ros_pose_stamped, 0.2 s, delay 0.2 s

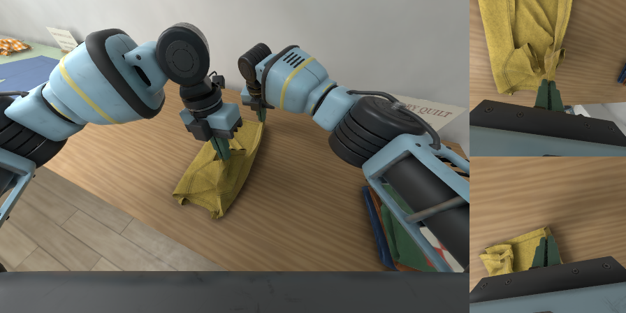R 694 -102 856, 16 -23 -96, -43 -89 15, 3. L 449 26 939, -11 -22 -97, -44 -86 25, 3. Base. Head 0 52. Camera 212 0 1229, 62 0 -79, 0 -100 0
right_pose: {position: {x: 0.6938, y: -0.1024, z: 0.8559}, orientation: {x: 0.967, y: -0.212, z: 0.102, w: 0.099}}
right_gripper: {position: 0.0029}
left_pose: {position: {x: 0.4492, y: 0.0258, z: 0.9394}, orientation: {x: 0.965, y: -0.232, z: -0.027, w: 0.121}}
left_gripper: {position: 0.0030}
base: {forward: 0.0000, left: 0.0000, turn_left: 0.000}
head: {pan: 0.001, tilt: 0.906}

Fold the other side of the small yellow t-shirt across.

right_pose: {position: {x: 0.6997, y: -0.0901, z: 0.8489}, orientation: {x: 0.963, y: -0.211, z: 0.115, w: 0.120}}
right_gripper: {position: 0.0051}
left_pose: {position: {x: 0.4662, y: 0.0616, z: 0.9187}, orientation: {x: 0.945, y: -0.291, z: -0.022, w: 0.150}}
left_gripper: {position: 0.0055}
base: {forward: 0.0000, left: 0.0001, turn_left: 0.000}
head: {pan: 0.004, tilt: 0.906}
